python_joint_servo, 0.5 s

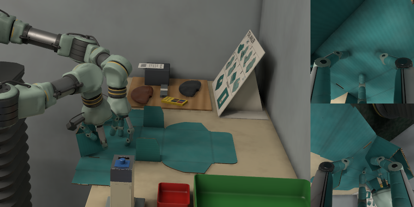R joints 77 45 -80 104 -118 83 110, 518 -145 75, 14 37 -92, -27 91 32, 49, tips 0 -33 147, 27 15 146, -29 16 147. L joints 76 6 -82 71 -142 111 109, 544 -12 17, 0 -1 -100, 16 99 -1, 75, tips 0 45 147, 40 -22 146, -39 -23 146. Torso joints 315. Base. Camera 724 -1578 707, -3 94 -34, 100 5 3
right.servo_j([1.346, 0.781, -1.401, 1.816, -2.058, 1.447, 1.916])
right.gripper.move(0.049)
right.move_thumb(0.000, -0.033, 0.147)
right.move_index(0.027, 0.015, 0.146)
right.move_middle(-0.029, 0.016, 0.147)
left.servo_j([1.319, 0.107, -1.423, 1.242, -2.474, 1.944, 1.894])
left.gripper.move(0.075)
left.move_thumb(0.000, 0.045, 0.147)
left.move_index(0.040, -0.022, 0.146)
left.move_middle(-0.039, -0.023, 0.146)
torso.move(0.315)
base.move(0.000, 0.000, 0.000)

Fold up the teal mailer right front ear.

right.servo_j([1.346, 0.671, -1.430, 1.878, -2.105, 1.521, 2.069])
right.move_index(0.026, 0.017, 0.146)
right.move_middle(-0.028, 0.016, 0.147)
left.servo_j([1.279, 0.103, -1.432, 1.226, -2.494, 1.901, 1.901])
left.gripper.move(0.085)
left.move_thumb(0.000, 0.045, 0.148)
left.move_index(0.040, -0.031, 0.149)
left.move_middle(-0.045, -0.028, 0.148)
torso.move(0.314)
